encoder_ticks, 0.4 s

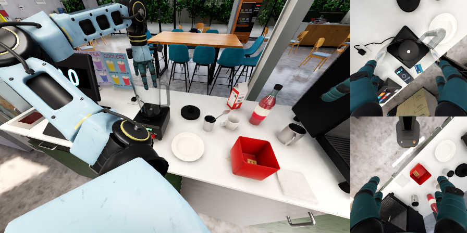R joints 148 0 -114 57 150 -106 -37, 412 13 464, 0 0 -100, 0 100 0, 112, tips 19 -66 131, 19 66 131, -19 66 131, -19 -66 131. L joints 48 134 -39 103 -59 99 -109, 235 553 330, 0 0 -100, -5 -100 0, 112, tips 19 67 129, 19 -71 128, -19 -71 128, -19 68 129. Torso joints 845. Camera 95 74 569, 37 61 -70, 85 -52 0
3727,2045,749,2694,3749,841,1626,112,19,-66,131,19,66,131,-19,66,131,-19,-66,131,2593,3575,1603,3221,1378,3176,811,112,19,67,129,19,-71,128,-19,-71,128,-19,68,129,845

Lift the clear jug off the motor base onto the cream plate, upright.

3728,2049,749,2699,3749,843,1625,112,19,-66,131,19,66,131,-19,66,131,-19,-66,131,2517,3578,1757,3256,1456,3205,927,107,18,38,134,19,-20,133,-19,-22,134,-19,19,134,845
